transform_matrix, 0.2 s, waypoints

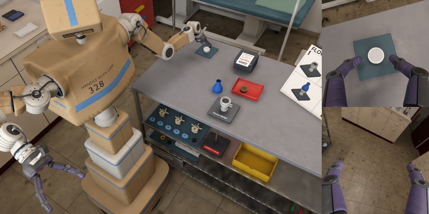R 356 -462 1251, 87 -2 -50, 17 -92 34, 126, tips 0 -74 146, 0 74 147. L 151 828 868, 12 53 -84, 97 -23 0, 55, tips 0 36 146, 0 -35 147. Base. Camera 837 -569 2042, -41 51 -76, 82 57 -6
right matrix: 0.469 0.172 0.866 0.356 0.383 -0.923 -0.024 -0.462 0.796 0.344 -0.499 1.251; gripper: 0.126; thumb: 0.000 -0.074 0.146; index: 0.000 0.074 0.147
left matrix: 0.192 0.974 0.122 0.151 0.818 -0.227 0.528 0.828 0.542 -0.002 -0.840 0.868; gripper: 0.055; thumb: 0.000 0.036 0.146; index: 0.000 -0.035 0.147
base: 0.000 0.000 0.000

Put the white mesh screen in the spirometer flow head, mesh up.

right matrix: 0.468 0.172 0.867 0.356 0.383 -0.923 -0.024 -0.462 0.796 0.343 -0.498 1.251
left matrix: 0.192 0.974 0.122 0.149 0.818 -0.227 0.528 0.822 0.542 -0.002 -0.841 0.863; index: 0.000 -0.036 0.147
